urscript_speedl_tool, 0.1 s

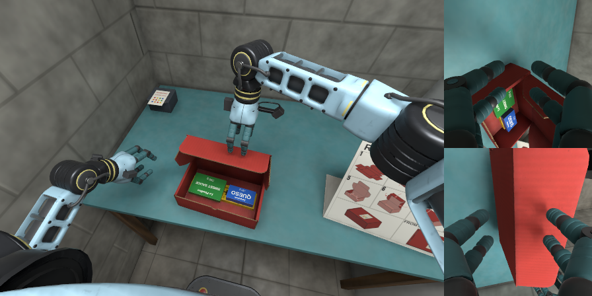R 53 423 358, -4 99 -13, -29 -14 -95, 63, tips 18 -40 131, 19 40 131, -19 40 131, -19 -40 131. L -242 528 350, 33 70 63, 32 -71 62, 29, tips 19 23 131, 19 -23 131, -19 -23 131, -19 23 131. Base. Head 13 52. Camera 1512, 0 79 62, 100 0 0

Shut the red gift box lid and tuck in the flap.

speedl(in_tool([0.000, 0.022, 0.062, 0.00, 0.00, 0.00]), a=5) # right
rq_move(110) # right
set_thumb([0.000, 0.000, 0.000]) # right
set_index([0.000, 0.000, 0.000]) # right
set_middle([0.000, 0.000, 0.000]) # right
set_ring([0.000, 0.000, 0.000]) # right
speedl(in_tool([0.000, 0.000, 0.000, 0.00, 0.00, 0.00]), a=5) # left
rq_move(188) # left
set_thumb([0.000, 0.000, 0.000]) # left
set_index([0.000, 0.000, 0.000]) # left
set_middle([0.000, 0.000, 0.000]) # left
set_ring([0.000, 0.000, 0.000]) # left
set_base([0.000, 0.000, 0.00])
set_head([0.00, 0.00])
